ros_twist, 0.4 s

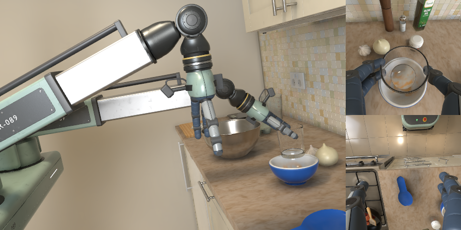R 601 -242 269, 0 0 -100, 0 100 0, 126, tips 0 -75 146, 12 74 147, -12 74 147. L 904 53 166, 72 -11 -68, -14 -99 0, 70, tips 0 46 145, 12 -41 146, -12 -41 146. Camera 480 -916 451, 8 98 -17, 98 -11 -17

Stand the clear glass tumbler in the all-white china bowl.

right_twist: {linear: {x: 0.000, y: 0.000, z: 0.000}, angular: {x: 0.00, y: 0.00, z: 0.00}}
right_gripper: {position: 0.126}
right_thumb: {thumb_x: 0.000, thumb_y: 0.000, thumb_z: 0.000}
right_index: {index_x: 0.000, index_y: 0.000, index_z: 0.000}
right_middle: {middle_x: 0.000, middle_y: 0.000, middle_z: 0.000}
left_twist: {linear: {x: 0.002, y: -0.001, z: -0.067}, angular: {x: 0.00, y: 0.00, z: 0.00}}
left_gripper: {position: 0.055}
left_thumb: {thumb_x: 0.000, thumb_y: 0.000, thumb_z: 0.000}
left_index: {index_x: 0.000, index_y: 0.000, index_z: 0.000}
left_middle: {middle_x: 0.000, middle_y: 0.000, middle_z: 0.000}
